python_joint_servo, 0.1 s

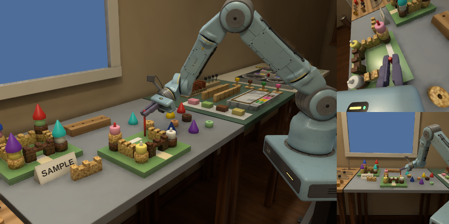R joints 3 42 -23 112 92 77 14, 653 -54 110, 74 53 -41, 58 -82 -1, 6. Torso joints 509. Camera 609 892 439, -4 -94 -33, -100 4 1
arm.servo_j([0.046, 0.740, -0.393, 1.952, 1.613, 1.337, 0.238])
arm.gripper.move(0.006)
torso.move(0.509)

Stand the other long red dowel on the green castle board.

arm.servo_j([0.048, 0.762, -0.388, 1.951, 1.628, 1.339, 0.213])
arm.gripper.move(0.000)
